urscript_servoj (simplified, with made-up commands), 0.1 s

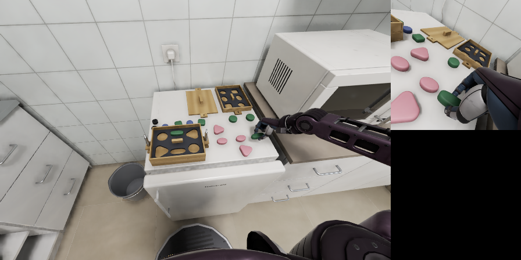R joints 76 87 -94 109 83 -34 23, 443 -338 45, -2 25 -97, 100 8 0, 9, tips 13 24 104, 13 53 106, 5 37 56, -8 34 51, -18 33 46. Torso joints 647. Base. Camera 126 -17 514, 64 -11 -77, -17 -99 0
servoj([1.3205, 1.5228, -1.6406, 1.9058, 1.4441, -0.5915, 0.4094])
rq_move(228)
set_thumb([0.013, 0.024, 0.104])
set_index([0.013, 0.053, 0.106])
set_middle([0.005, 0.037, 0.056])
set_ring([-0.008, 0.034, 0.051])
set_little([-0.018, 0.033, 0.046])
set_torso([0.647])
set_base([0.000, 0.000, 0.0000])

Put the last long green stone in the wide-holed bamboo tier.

servoj([1.3374, 1.5326, -1.6012, 2.1059, 1.2480, -0.6984, 0.6991])
rq_move(255)
set_thumb([0.014, 0.037, 0.100])
set_index([0.014, 0.042, 0.101])
set_middle([0.005, 0.037, 0.055])
set_ring([-0.008, 0.034, 0.050])
set_little([-0.017, 0.033, 0.044])
set_base([0.000, 0.000, -0.0004])
